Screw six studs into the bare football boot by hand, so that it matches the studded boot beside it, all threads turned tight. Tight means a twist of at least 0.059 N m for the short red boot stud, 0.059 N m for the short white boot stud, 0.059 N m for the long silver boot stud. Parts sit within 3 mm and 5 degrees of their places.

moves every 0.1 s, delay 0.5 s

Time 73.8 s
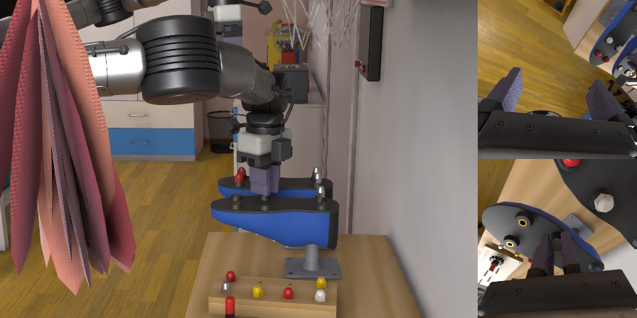C516 R512590517500600500575500566015e482523444 L494538588505600497528496404094e422508629

hold
R500500500500500500510
R500500500500500500508
hold
hold
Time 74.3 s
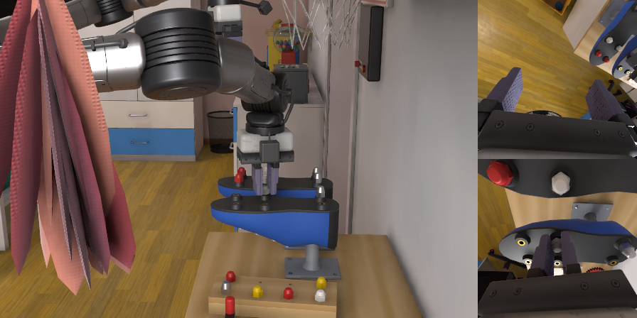C516 R512591517500600500599500517015e482521445 L494538588505600497528496404094e422508629

R500500500500490500500
R500500500500473500500e500500500
R500500500500456500500
R500500500500445500500
R500500500500439500500e501506499
R500500500500437500500
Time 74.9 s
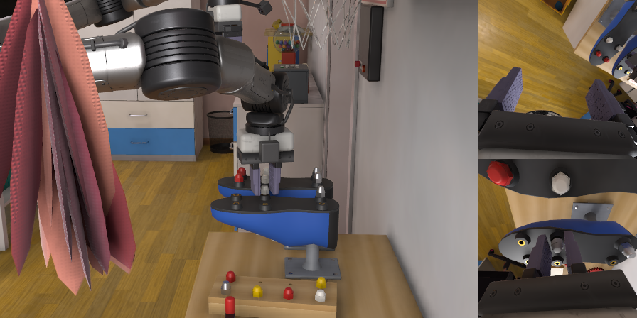C516 R512590517500600500598500521023e482521445 L494538588505600497528496404094e422508630

R500500500500437500500
R500500500500437500500e500505497
R500500499500437500500
R500500500500437500500e500502499
R500501500500437500500
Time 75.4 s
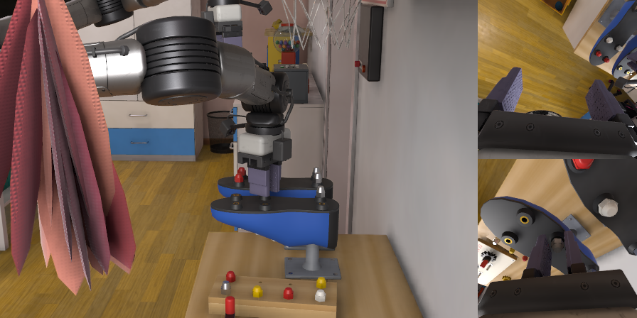C516 R512590517500600500540500592023e482523444 L493538588505600497528496404094e422508630

R500500500500436500500
R500500500500437500500e500505498
R500500500500437500500
R500500500500437500500e500501500
R500500500500436500500
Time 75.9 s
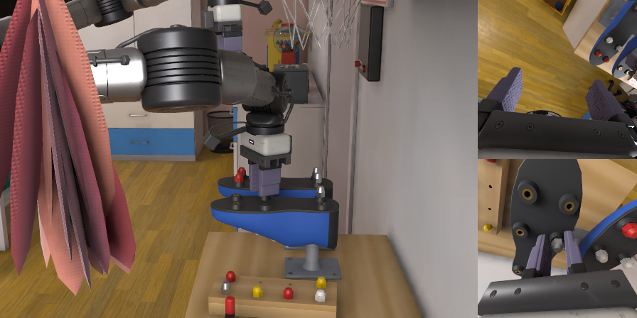C516 R512590517500600500436500577023e482526443 L494538588505600497528496404094e422508629

R500499500500436499500
R500500500500437499500e500502499
R500500500500437500500
R500500500500437500500
R500500500500436500500e500501499
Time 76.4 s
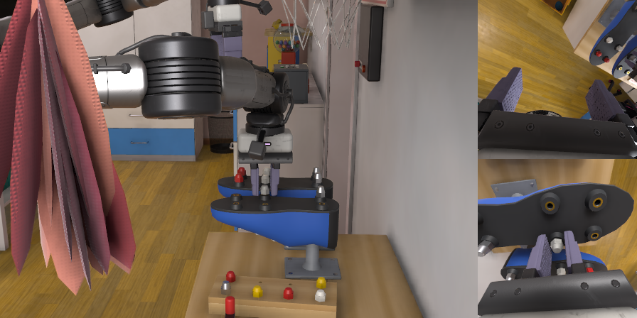C516 R512590517500600500403500475023e482528443 L494538588505600497528496404094e422508629

R500500500500436500500
R500500501500437500500
R500501500500437500500e500503500
R500500500500450500500
R500500500500473500500
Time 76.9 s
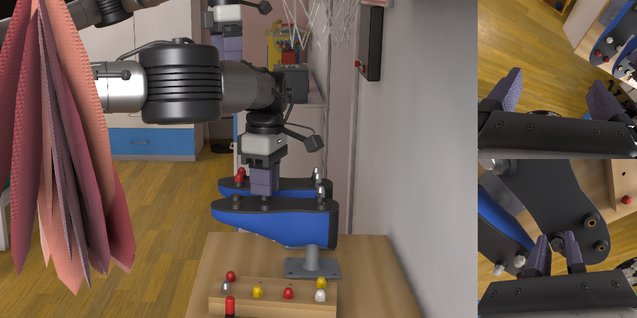C516 R512590517500600500479500402023e482530442 L494538588505600497528496404094e422508629

hold
R500500500
hold
R500500500500501500488
hold
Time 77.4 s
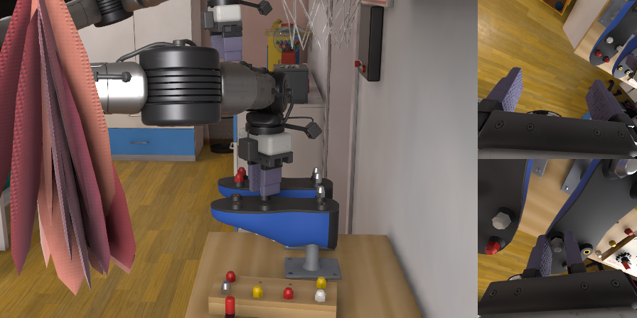C516 R512591517500600500564500423023e482531442 L494538588505600497528496404094e422508629

R500500500
hold
hold
hold
R500500500500513500500
R500500500500537500500
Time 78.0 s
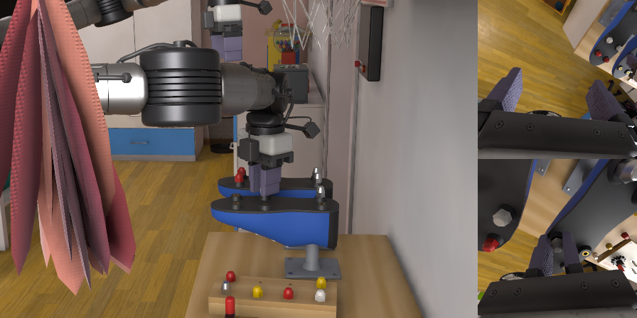C516 R512591517500600500564500423015e482531442 L494538588505600497528496404094e422508629

R500500500500555500500e500497501
R500500500500562500500
R500500500500563500500e500496501
R500500500500563500500
R500500500500564500500e500495502
R500500500500563500500
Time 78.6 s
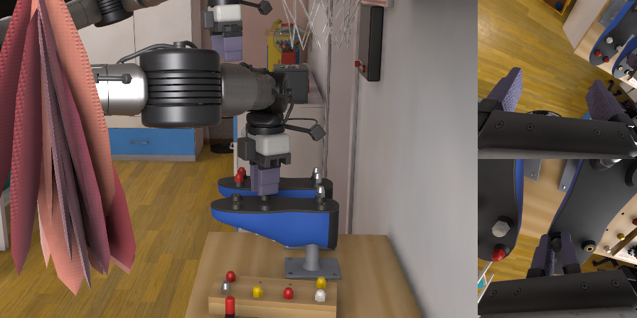C516 R512591517500600500525500403015e482531442 L494538588505600497528496404094e422508630

R500500500500563500500
R500500500500564500500e500497501
R500500500500563500500
R500500500500564500500e500493503
R500500500500563500500
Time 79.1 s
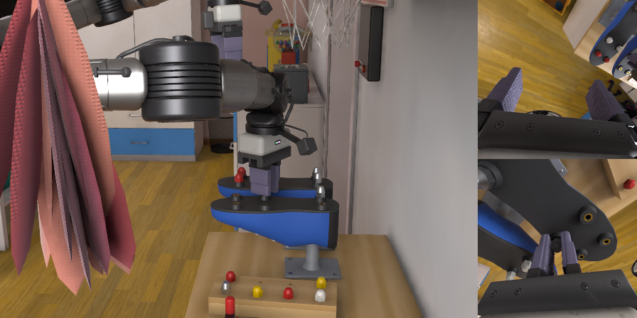C516 R512591517500600500424500435015e482529443 L493539588505600497528496404094e422509629

R500500500500563500500
R500500500500563500500e500498501
R500500500500564500500
R500500500500564500500e500495503
R500500500500563500500
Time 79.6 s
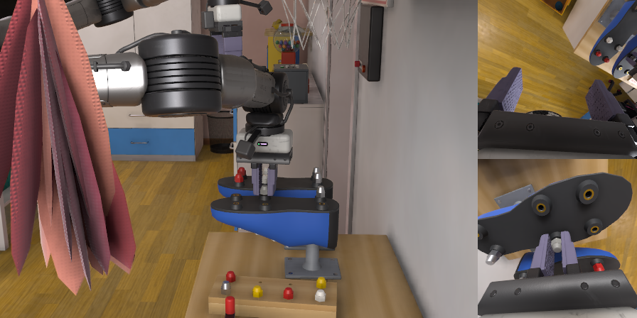C516 R512591517500600500404500529015e482527443 L494538588505600497528496404094e422508629

R500500500500563500500e499493501
R500500500500564500500
R500500500500564500500e499492502
R500500500500563500500
R500500500500559500500
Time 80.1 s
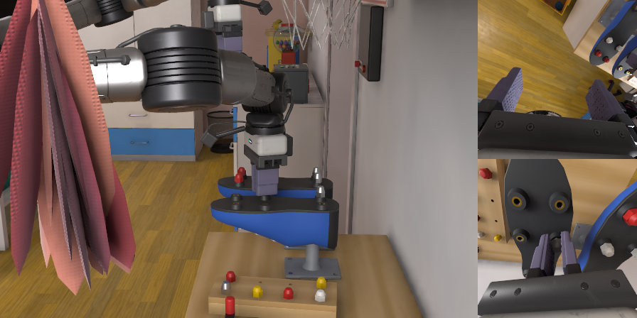C516 R512591517500600500484500599015e482526444 L494538588505600497528496404094e422508630

R500500500500553500500e499494501
R500500500500539500500
R500500500500519500500
hold
hold
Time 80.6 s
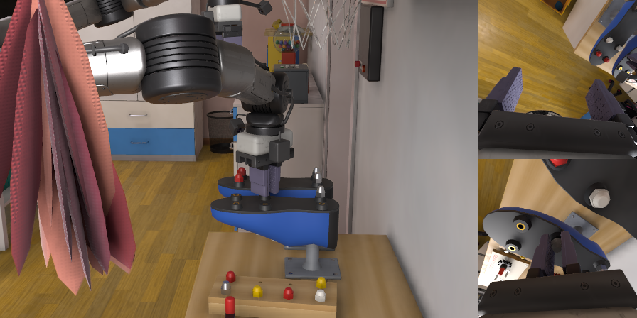C516 R512591517500600500581500558015e482522445 L494538588505600497528496404094e422508629

R500500500500500500510
R500500500500500500508
hold
hold
R500500500500497500500
R500500500500483500500
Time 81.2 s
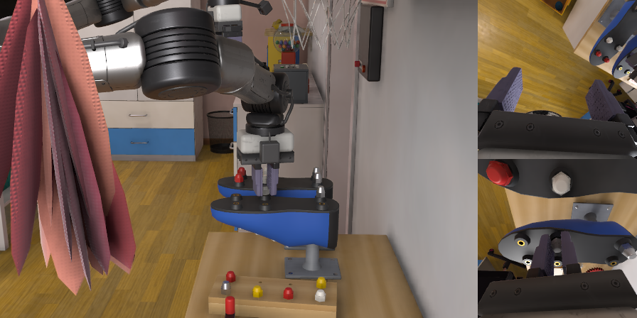C516 R512591517500600500598500518015e482521445 L494538588505600497528496404094e422508629

R500500500500465500500
R500500500500450500500e500504497
R500500500500441500500
R500500500500437500500e500504497
R500500500500436500500
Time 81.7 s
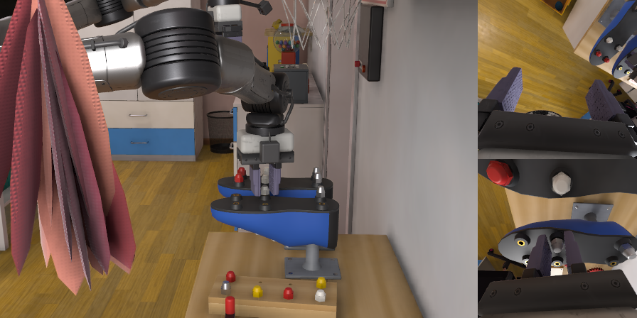C516 R512591517500600500598500521023e482521445 L494538588505600497528496404094e422508629

R500499500500437500500
R500500500500437500500e500503498
R500500500500436500500
R500500500500437500500
R500501500500437500500e500504498
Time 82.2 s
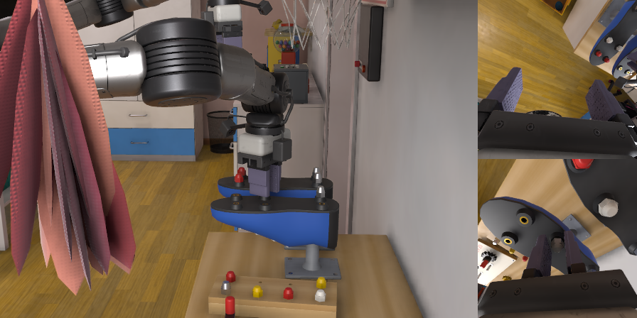C516 R512591517500600500540500592023e482524444 L494538588505600497528496404094e422508629

R500500500500437500500
R500500500500436500500
R500500500499437500500e500504500
R500500500500436500500
R500499501500437500500e500501501
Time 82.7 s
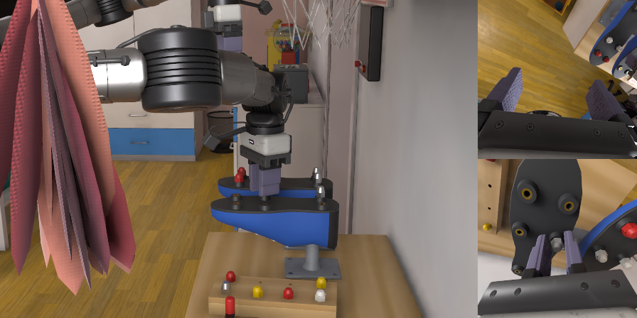C516 R512591517500600500436500577023e482527443 L494538588505600497528496404094e422508630

R500500500500437500500
R500500500500436500500
R500500499500436500500e500502498
R500501500500437500500
R500500500500436500500e500500500
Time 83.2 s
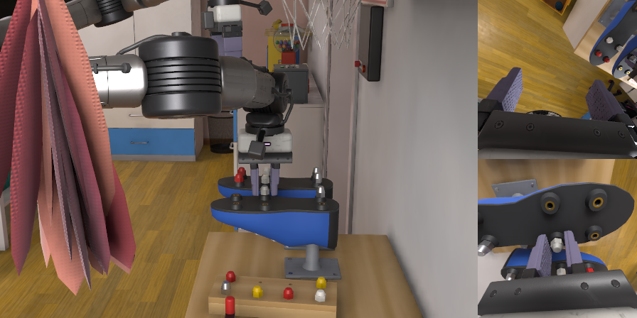C516 R512591517500600500403500476023e482529443 L493538588505600497528496404094e422508629

R500501500500436500500
R500500500500437500500
R500501500500441500500e500502499
R500499500500461500500
hold
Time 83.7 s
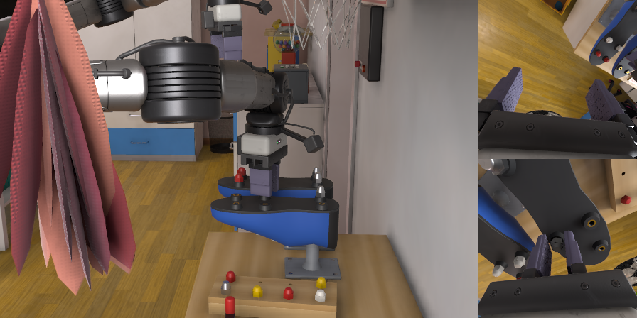C516 R512591517500600500479500402023e482530443 L494538588505600497528496404094e422508629

hold
R500500500500500500500
hold
hold
R500500500500500500488
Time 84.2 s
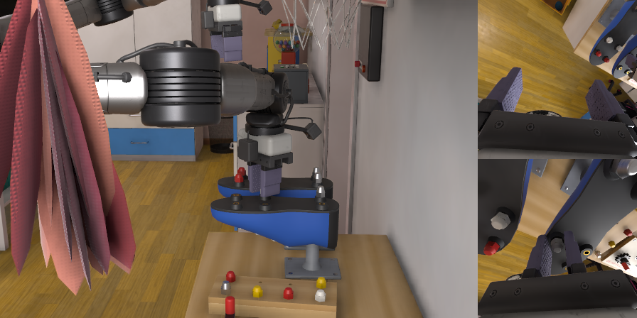C516 R512591517500600500564500423023e482531442 L494538588505600497528496404094e422508630

hold
hold
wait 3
R500500500500504500500
R500500500500525500500
R500500500500548500500e500498500 Le500500499
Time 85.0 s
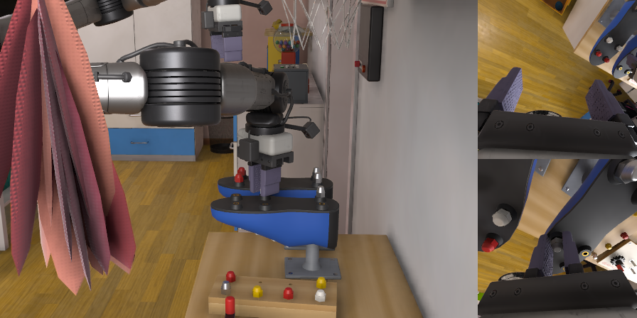C516 R512591517500600500564500423015e482531442 L494538588505600497528496404094e422508630

R500500500500561500500
R500500500500563500500e500497501
R500500500500563500500
R500500500500563500500e500497501
R500500500500563499500
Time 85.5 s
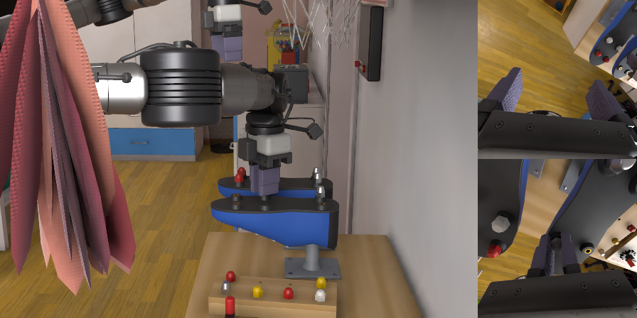C516 R512591517500600500546500411014e482531442 L494538588505600497528496404094e422508630

R500500500500564499500e500496501
R500500500500563500500
R500500500500563500500e500495502
R500500500500563500500
R500500500500564500500e500495502
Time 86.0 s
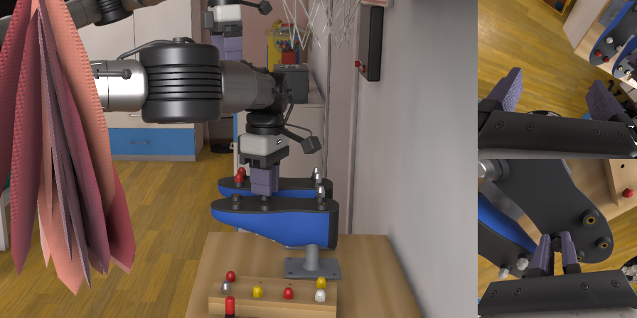C516 R512591517500600500441500420014e482530443 L494538588505600497528496404094e422508629

R500500500500564500500
R500500500500563500500
R500500500500563500500e500495502
R500500500500563500500
R500500500500564500500
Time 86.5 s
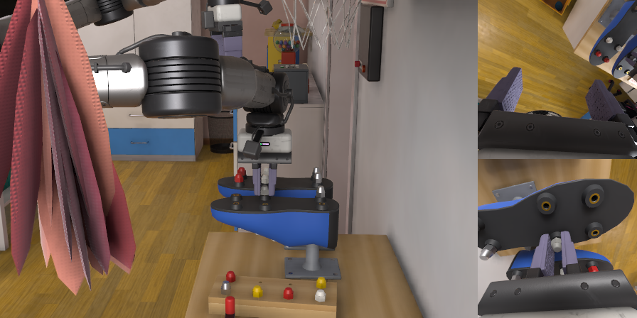C516 R512591517500600500404500529014e482528443 L494538588505600497528496404094e422508629

R500500500500564500500e500496502
R500500500500564500500
R500500500500563500500e499492501
R500500500500563500500
R500500500500562500500
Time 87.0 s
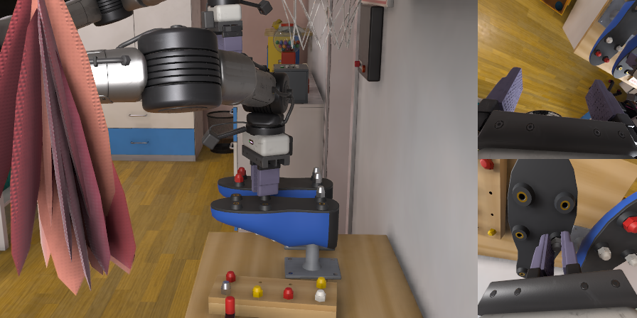C516 R512591517500600500484500599014e482526444 L494538588505600497528496404094e422508629

R500500500500557500500e499493502
R500500500500547500500
R500500500500528500500
R500500500500511500500
R500500500500502500500
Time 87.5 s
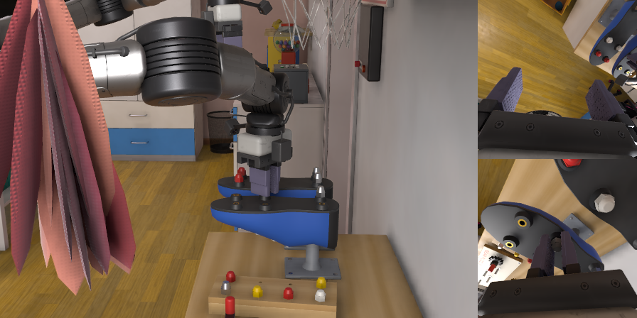C516 R512591517500600500581500558014e482523444 L494538588505600497528496404094e422508629

hold
R500500500500500500510
R500500500500500500508
hold
hold
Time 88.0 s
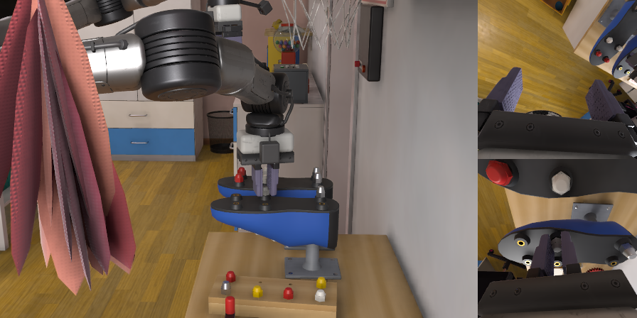C516 R512591517500600500599500517014e482521445 L494538588505600497528496404094e422508629

R500500500500497500500
R500500500500482500500
R500500500500465500500
R500500500500450500500e501504500
R500501500500441500500
R500500500500437500500
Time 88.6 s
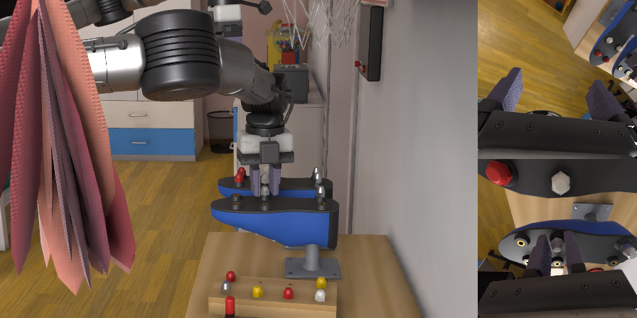C516 R512591517500600500598500518022e482521445 L494538588505600497528496404094e422508629

R500501500500437500500e500504498
R500500500500436500500
R500500500500436500500
R500500500500437500500e500504498
R500500500500437500500
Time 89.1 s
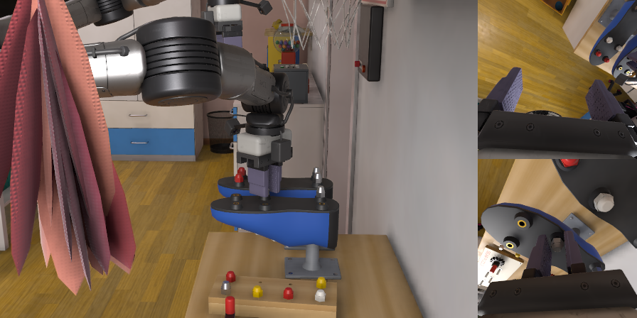C516 R512591517500600500551500586022e482524444 L494538588505600497528496404094e422508629

R500500500500437500500
R500500500500437500500e500503499
R500500500500437500500
R500500500500436499500
R500500500500436500500e500503499
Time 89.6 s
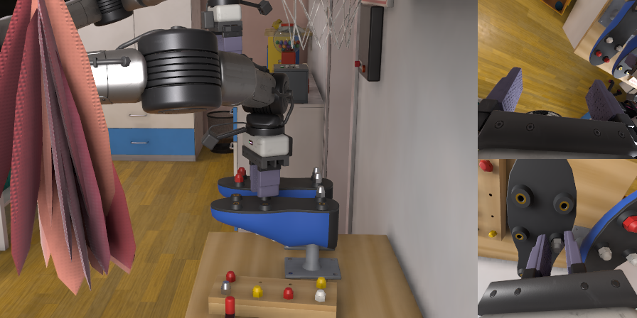C516 R512591517500600500454500589022e482526443 L494538588505600497528496404094e422508629

R500500500500437500500
R500500501500437500500
R500500500500437500500e500503499
R500500500500437500500
R500500500500436500500e500501500
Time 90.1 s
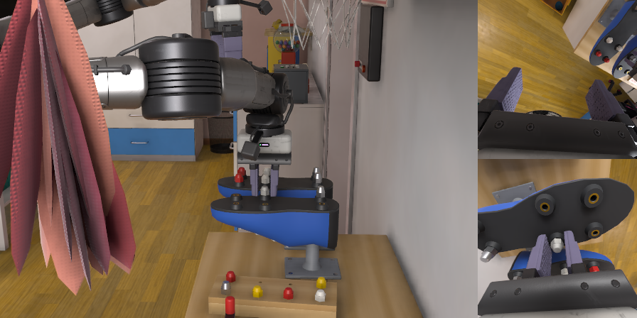C516 R512591517500600500401500486022e482529443 L494538588505600497528496404094e422508629

R500500500500436500500
R500500500500437500500e500501500
R500500500500437500500
R500500500500440500500e500501499
R500500500500461500500
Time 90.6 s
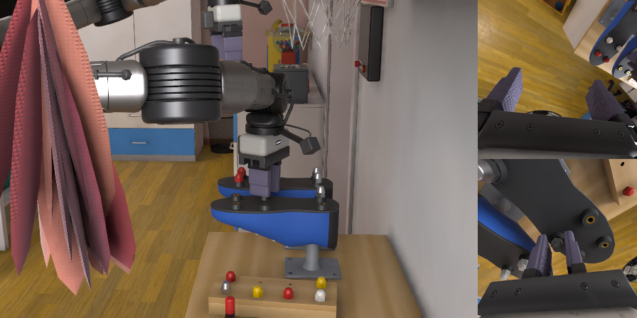C516 R512591517500600500458500409022e482530443 L494538588505600497528496404094e422508629

R500500500500484500500
hold
hold
R500500500500501500488
hold
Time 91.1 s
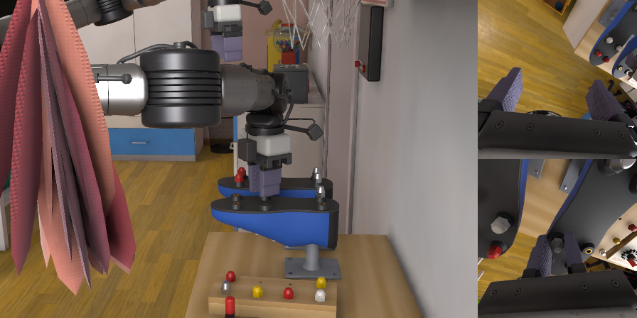C516 R512591517500600500562500422022e482531442 L494538588505600497528496404094e422508630

hold
hold
hold
hold
R500500500500504500500
R500500500500524500500
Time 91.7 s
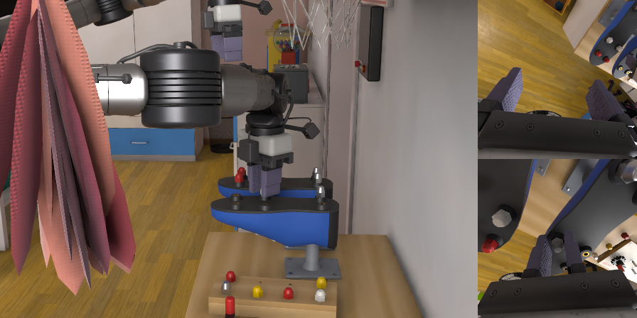C516 R512591517500600500564500423017e482531442 L494538588505600497528496404094e422508630

R500500500500547500500e500497500 Le499500500
R500500500500560500500
R500500500500563500500e500497501
R500500500500564500500
R500500500500564499500e500496501
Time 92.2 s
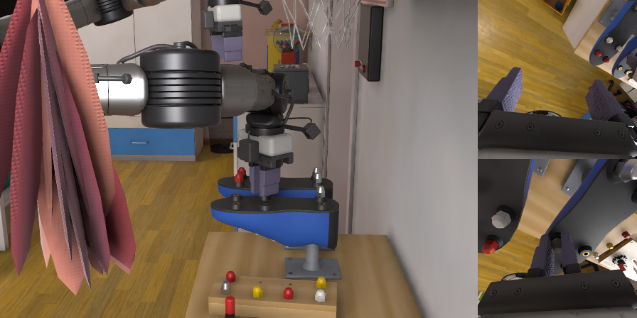C516 R512591517500600500554500416014e482531442 L494538588505600497528496404094e422508630

R500500500500563499500
R500500500500564500500e500497501
R500500500500563500500
R500500500500563500500e500495502
R500500500500564500500
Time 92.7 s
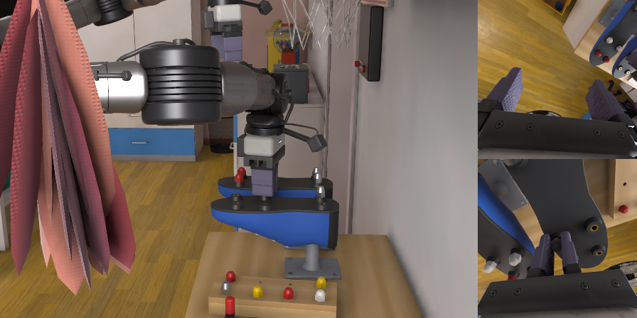C516 R512591517500600500460500408014e482530443 L494538588505600497528496404094e422508629

R500500500500564500500
R500500500500563500500e500497501
R500500500500563500500
R500500500500563500500e500493503
R500500500500564500500
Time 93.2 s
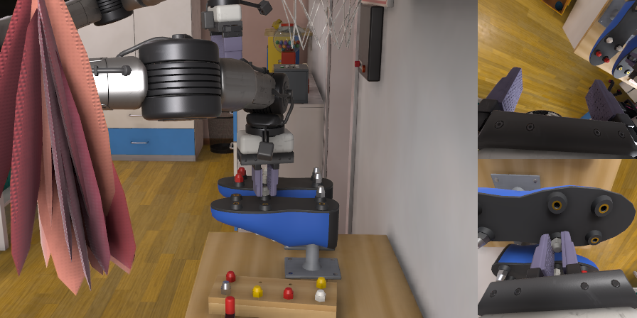C516 R512591517500600500400500507014e482528443 L494538588505600497528496404094e422508629

R500500500500563500500
R500500500500562500500e500496502
R500500500500552500500
R500500500500539500500
R500500500500522500500
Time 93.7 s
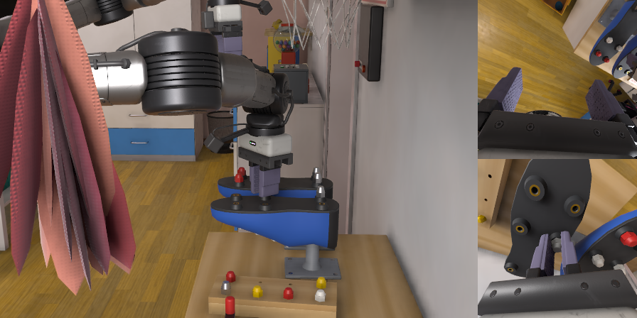C516 R512591517500600500452500588014e482527443 L494538588505600497528496404094e422508629

hold
hold
hold
R500500500500501500510
hold
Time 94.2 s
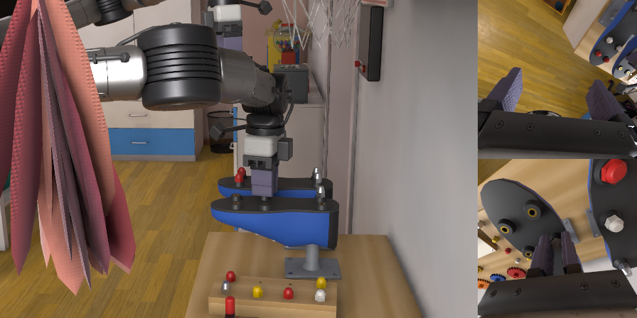C516 R512591517500600500539500592016e482525444 L494538588505600497528496404094e422508629

hold
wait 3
R500496500500489500500
R499488499500468500500e500493499
R495483490500452500500e500490488
R489483476500446500500e499488471
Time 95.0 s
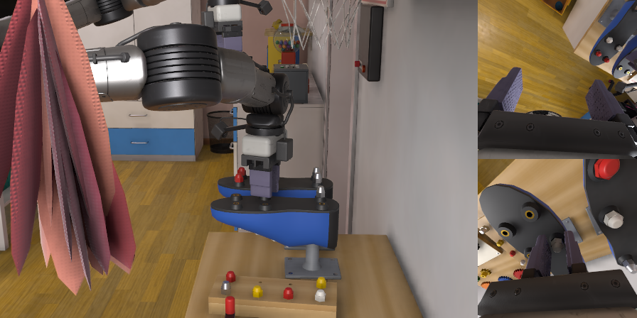C516 R512591517500600500541500591025e482525444 L494538588505600497528496404094e422508629

R484488463500445500500e498492458
R480494456500445500500e496495453
R478501454500446500500e493498450
R478504454500446500500
R480513458499445500500
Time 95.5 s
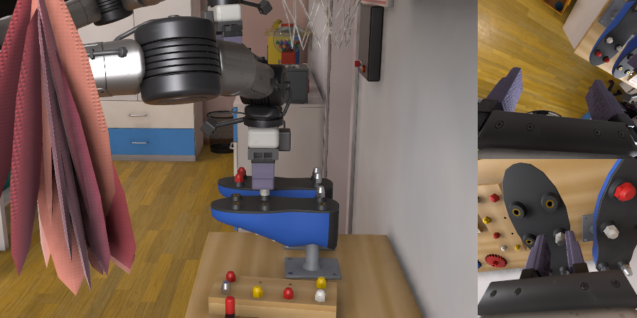C516 R510586513500600500485500599025e482522438 L494538588505600497528496404094e421508629

R483525465499445501500
R488538477499451501500e496519482
R494547488500460500500e499523493
R498544496500474500500e502523502
R500535499500488500500e502518505
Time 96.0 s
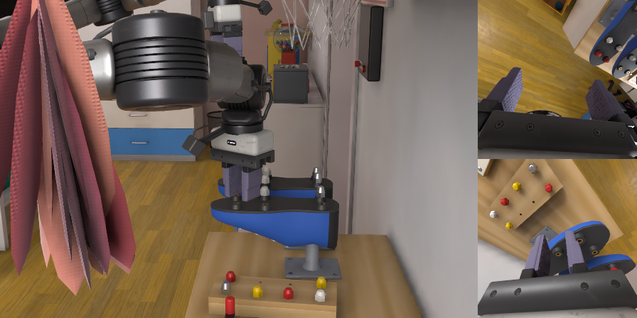C516 R500586491501600500410501544025e479521414 L494538588505600497528496404094e421508629

R500520500e501511504
R500509500 Le501502500
R501502500500500500500
R500501500
hold
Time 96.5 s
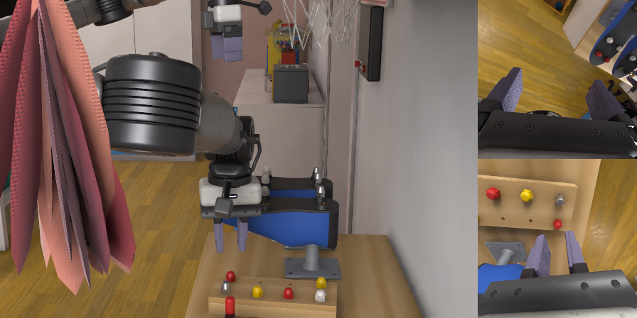C516 R497606484500600500401500486025e478532410 L493538588505600497528496404094e421508629

hold
R500505501
R500511501500501500500
R499517501
R500518501500501500500
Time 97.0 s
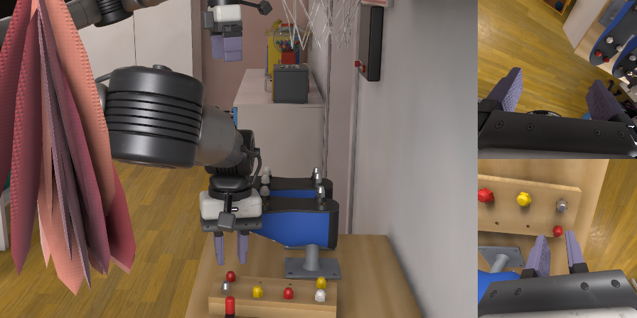C516 R497609484500600500401500486025e478534410 L493538588505600497528496404094e422508629

R500516500
R500512500
Re501499503
hold
hold
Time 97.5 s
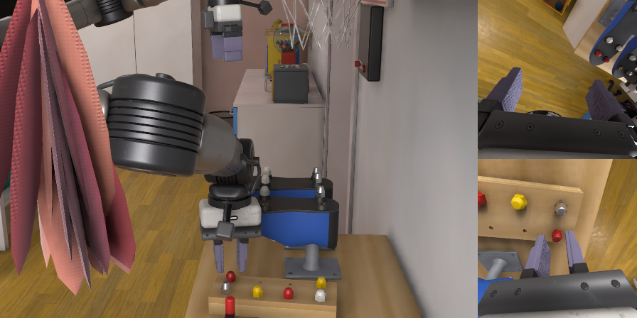C516 R496614484500600500401500487025e478537411 L493538588505600497528496404094e422508629

hold
R500500500500500500475
hold
hold
hold
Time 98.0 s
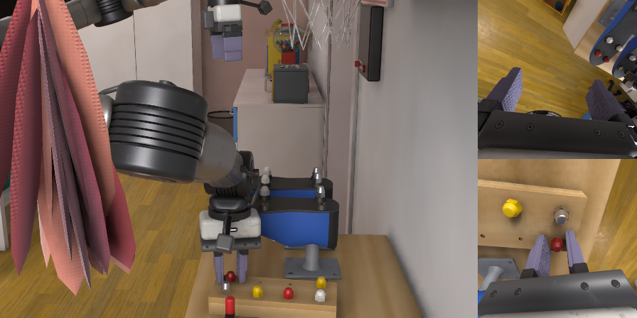C516 R496617484500600500401500487025e479538412 L494538588505600497528496404094e422508629

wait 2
R500498500
R500491500
R500481500
R501467500
R501457499500498500500
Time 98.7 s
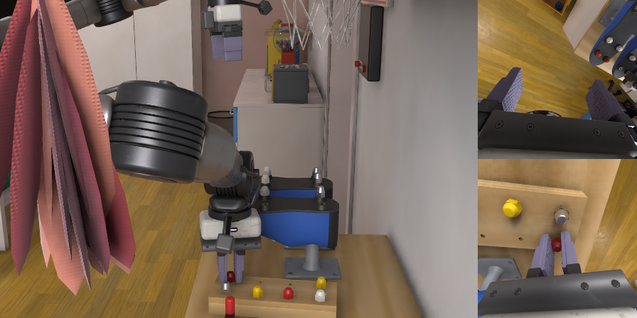C516 R496617484500600500401500487014e479538412 L494538588505600497528496404094e422508629

R500453499500486500500
R500456500500471500500
R500460502500459500500e498477498
R501463505500452500500e499479502
R502474516500450500500e503486513
